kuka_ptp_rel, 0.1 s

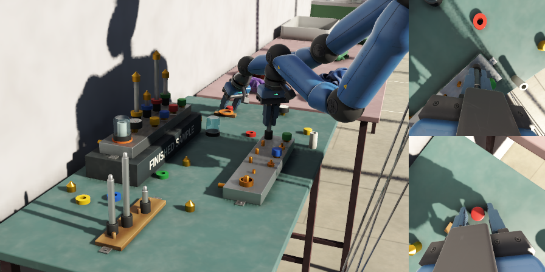R joints 18 41 36 -16 -48 31, 706 -472 20, 40 -35 -85, -67 -75 -1, 46. L joints -42 24 84 2 -100 -11, 466 -143 95, 9 -12 -99, -80 -59 0, 14. Torso joints 725. Base. Camera 109 1485 655, 31 -88 -35, -94 -35 3

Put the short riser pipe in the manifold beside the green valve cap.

R: PTP_REL {A1 0.02, A2 -0.09, A3 0.19, A4 0.05, A5 -0.10, A6 -0.08}
R: GRIP(15.4)
L: PTP_REL {A1 0.00, A2 0.03, A3 -0.05, A4 0.00, A5 0.01, A6 0.00}
L: GRIP(25.3)
